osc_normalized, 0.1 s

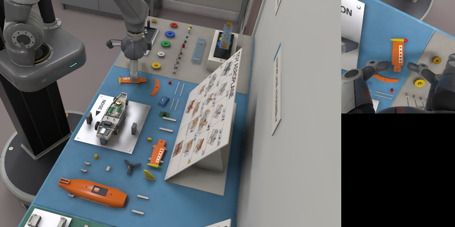R 298 277 44, -2 -4 -100, -72 69 -1, 43, tips 0 -34 157, 30 125 157, 0 32 160, -30 124 158. Base. Camera 1006 -385 887, -40 53 -75, 75 66 7

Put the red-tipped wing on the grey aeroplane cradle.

[-0.003, -0.001, -0.005, 0.000, 0.000, 0.000, 0.42, 0.000, 0.000, 0.000, 0.000, 0.000, 0.000, 0.000, 0.000, 0.000, 0.000, 0.000, 0.000, 0.000, 0.000, 0.000]
